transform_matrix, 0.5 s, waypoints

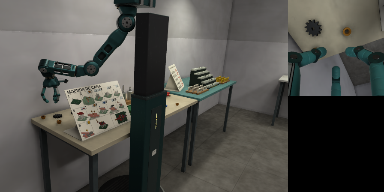R 438 290 152, 0 0 -100, -57 82 0, 44, tips 0 -30 152, 26 15 152, -26 15 152. Base. Camera -797 1046 576, 55 -79 -27, -82 -58 4
matrix: -0.818 -0.575 0.003 0.438 -0.575 0.818 0.001 0.290 -0.003 -0.001 -1.000 0.152; gripper: 0.044; thumb: 0.000 -0.030 0.152; index: 0.026 0.015 0.152; middle: -0.026 0.015 0.152
base: 0.000 0.000 0.000

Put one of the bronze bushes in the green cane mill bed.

matrix: -0.953 -0.302 0.000 0.393 -0.302 0.953 0.000 0.283 0.000 0.000 -1.000 0.055; thumb: 0.000 -0.030 0.153; index: 0.026 0.015 0.153; middle: -0.026 0.015 0.153
